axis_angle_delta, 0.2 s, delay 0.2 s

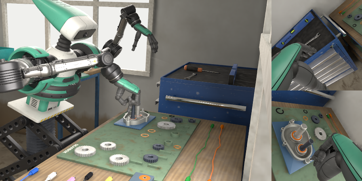R 512 -136 80, 0 0 -100, 79 61 0, 0, tips 21 44 80, 18 48 125, 6 44 74, -10 40 66, -22 39 60. L 379 330 266, 0 0 -100, -100 0 0, 96, tips 15 12 123, 21 -106 124, 4 -106 125, -13 -107 122, -28 -104 102. Base. Camera 962 -1169 422, -37 90 -23, 92 39 5

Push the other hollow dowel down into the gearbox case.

right position: 0.2 0.0 -1.8; thumb: 0.0 0.0 0.0; index: -0.1 0.1 0.0; middle: 0.0 0.0 0.1; ring: 0.0 0.0 0.0; little: 0.0 0.0 0.0
left position: 0.0 0.0 0.0
base: 0.0 0.0 0.0
